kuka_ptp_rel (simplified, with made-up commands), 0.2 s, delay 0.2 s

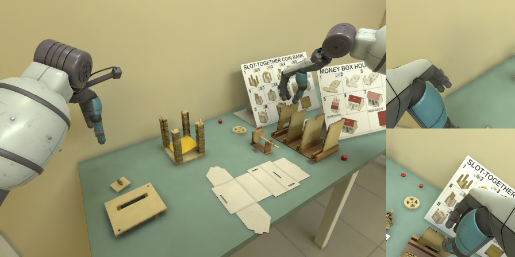R joints 126 67 -82 101 74 -65 30, 813 -379 169, 0 0 -100, 99 13 0, 22, tips 21 37 153, 30 79 154, 6 79 154. L joints 103 51 -45 99 52 -91 40, 849 343 201, 0 0 -100, -99 -14 0, 98, tips 21 1 153, 30 -117 155, 6 -117 155. Torso joints 279. Base. Camera 209 265 517, 81 -30 -51, -37 -93 -6

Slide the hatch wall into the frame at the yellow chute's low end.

R: PTP_REL {A1 0.05, A2 -0.01, A3 0.01, A4 0.09, A5 -0.06, A6 -0.08, A7 0.09}
R: GRIP(22.2)
L: PTP_REL {A1 -0.21, A2 0.46, A3 0.31, A4 -0.17, A5 0.29, A6 0.28, A7 -0.50}
L: GRIP(97.5)
